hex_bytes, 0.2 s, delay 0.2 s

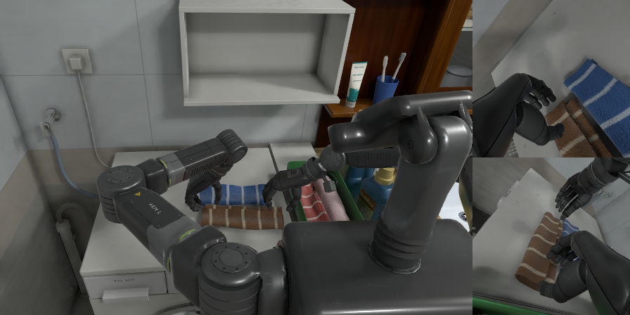R 151 721 775, -13 99 1, -99 -13 7, 41, tips 15 19 124, 21 74 125, 4 75 125, -12 76 121, -27 77 109. L -63 722 789, 19 98 -1, 98 -19 -7, 41, tips 15 -19 124, 21 -75 125, 4 -75 125, -13 -75 122, -27 -77 109. Base. Camera 786, 2 58 82, 100 -3 0

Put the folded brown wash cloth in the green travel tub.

8047FE80C80080080092A8008008008008008008008008008008008008008008008057FF8087F27FA7E792D800800800800800800800800800800800800800800800800800800
